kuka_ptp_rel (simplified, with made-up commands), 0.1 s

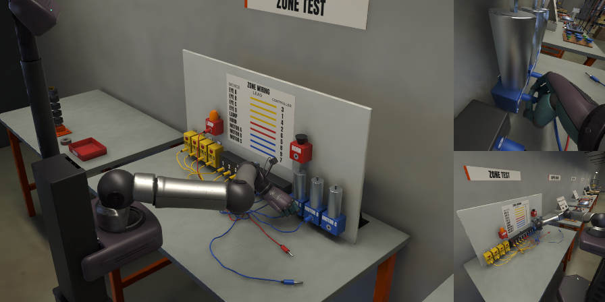R joints 35 98 75 76 38 -88 -30, 700 -92 50, 48 -6 -87, 0 -100 7, 2, tips 16 34 106, 18 58 108, 7 45 63, -10 43 56, -22 42 51. Torso joints 801. Base. Camera -447 -1127 1077, 56 70 -45, 77 -64 -2

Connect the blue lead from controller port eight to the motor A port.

PTP_REL {A1 0.47, A2 0.43, A3 0.51, A4 0.70, A5 -0.65, A6 -0.56, A7 -0.13}
GRIP(0.0)
SET_thumb({thumb_x -1.4, thumb_y -7.4, thumb_z 5.0})
SET_index({index_x -2.0, index_y 7.6, index_z 6.1})
SET_base({forward 0.4, left 0.0, turn_left 0.02})
